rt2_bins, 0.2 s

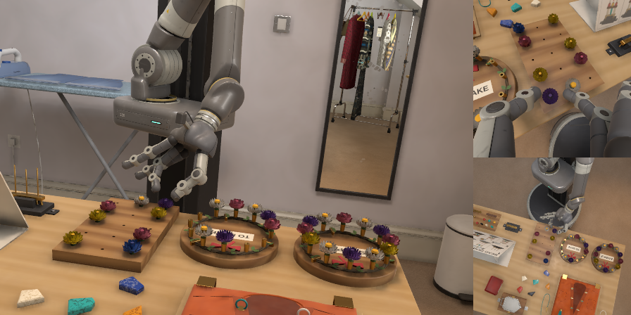R 353 286 74, 67 -7 -74, -9 -100 2, 39, tips 0 -32 176, 30 122 160, 0 30 178, -30 125 157. Camera 1175 916 453, -84 -47 -28, -50 86 8

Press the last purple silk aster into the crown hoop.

0 128 129 118 128 128 128 190 128 128 128 128 128 128 128 128 128 128 128 128
